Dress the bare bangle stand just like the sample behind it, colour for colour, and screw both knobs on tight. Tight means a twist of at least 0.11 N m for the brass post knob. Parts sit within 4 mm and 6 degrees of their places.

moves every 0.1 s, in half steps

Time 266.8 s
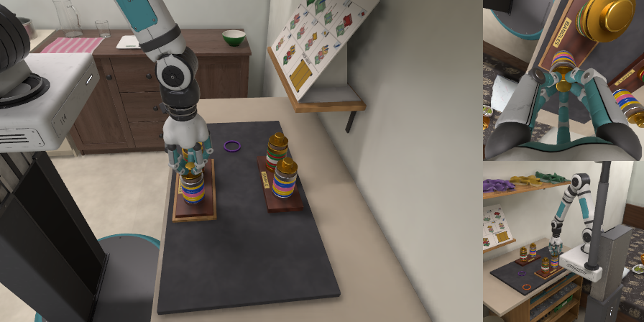C542 R472620376500600500593500463021t500482647i518494646m511515646r490515647l483495646e422468379

R499498498500594500500
R499498498502592499500
R499498498502592499500
R499498498500594500500
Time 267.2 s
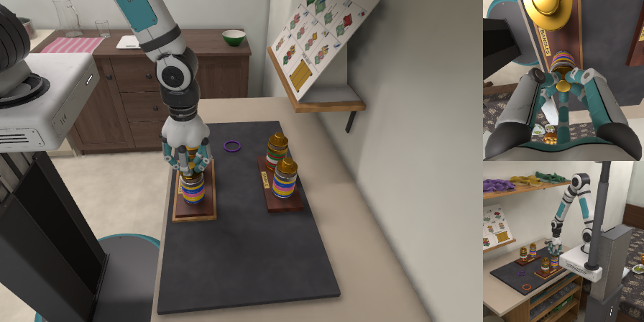C542 R472620376500600500546500411021t500482647i517494646m511515646r490515647l482495646e422468379

R499498498500594500500
R499498498499592498500t500513493i485506491m489488491r509484490l516503491
R499498498499592498500t500511495i487506493m490491493r507485492l514501493
R499498498502592499500t500512494i486508492m488490492r507483491l516501492
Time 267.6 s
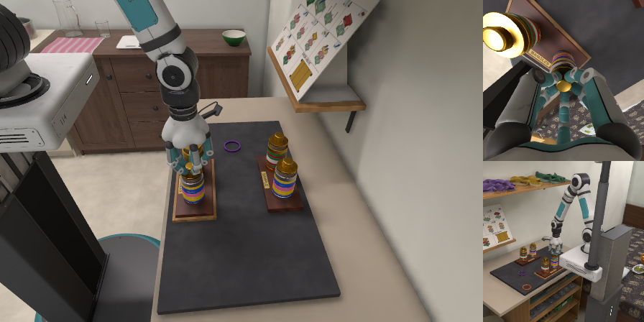C542 R472620376500600500478500403021t500482647i517492646m513514646r492517647l482497646e422468379

R499498498502576499500t500514493i484509490m486488490r507481489l518501491
R499498498500554500500t500514492i485512489m484489489r506479488l519498489
R499500498500530500500i486513490m484490490r504478489l519497490
Ri487515490m483491490r503477488l520494489
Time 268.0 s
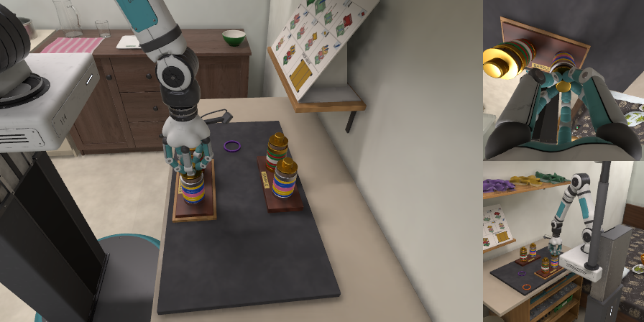C542 R472620376500600500446500416020t500482647i515490646m514512646r494518647l481499646e422468379

Rm482492491r501476489l521492490
Ri488517491
Rt500512494i490514492m485493492r501479490l519493491
Rt500505498i495505497m494497497r502492497l508498497
Rt500499500i500499500m500500499r500501500l500501500
Rm500501500l499500500
Ri501500500m500501500r499500500
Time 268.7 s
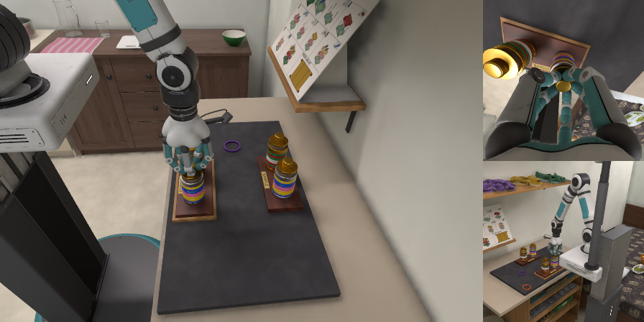C542 R472620376500600500446500416024t500480647i516489646m515513646r494520647l480499646e422468379

Rt500499500m500501500r498500500l499499500
Rt500498500i502500500m501502500r498501500l498498500
Rt500496499i504500499m502504499r496503499l496498499
Ri505500499
Ri503500500m500502500l499499500
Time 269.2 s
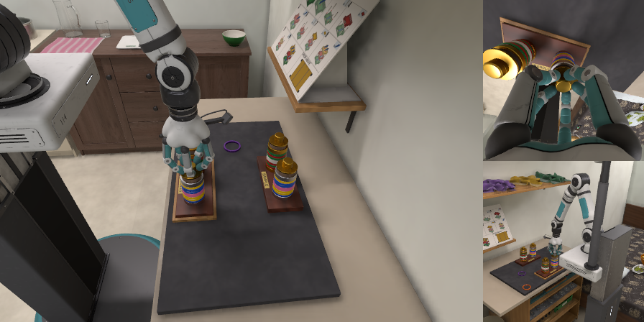C542 R472620376500600500446500416030t500477646i519489645m517516645r491522646l477497646e422468379

R497496499i503501501m499503501r496500500l500497501
R496482498t500496500i505501501m500505501r494501500l497495501
R496464498t500492501i508500501m502508501r493504501l494494501
R491436497t500489500i511499500m505510500r492507500l490495500
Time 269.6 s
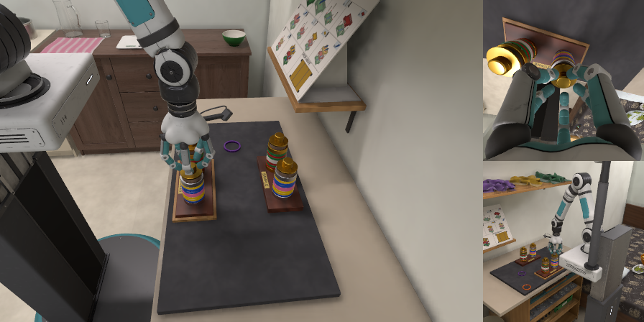C542 R472616376500600500446500416038t500473646i525490646m517521646r485523647l474493647e418466379

R481414496t500489500i512498500m506511500r492508500l489495500
R466408496t500489500i512497500m507511500r492509500l488496500
R451412494t500489500i512497500m507510500r493509500l489496500
R435426492r495507500l492497500
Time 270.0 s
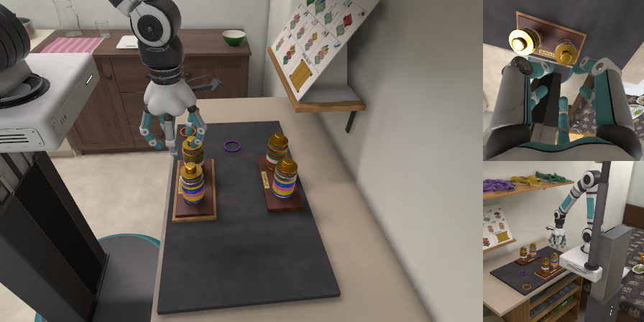C542 R465597376501600500446500416065t500459647i538487646m524533646r476533647l461488647e395459380

R424440490m503504500
R438462490
R470484494
hold
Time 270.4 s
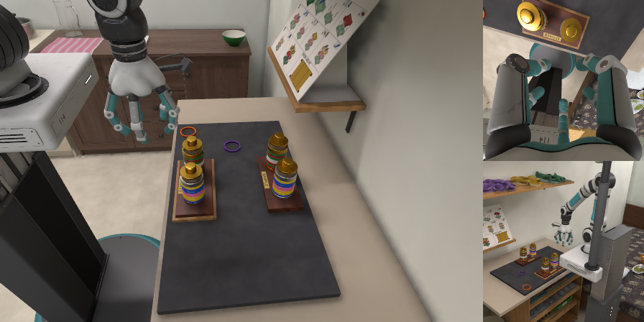C542 R452588374501600500446501416074t500455646i543486646m527536646r473537647l457486647e376459381

hold
hold
hold
hold
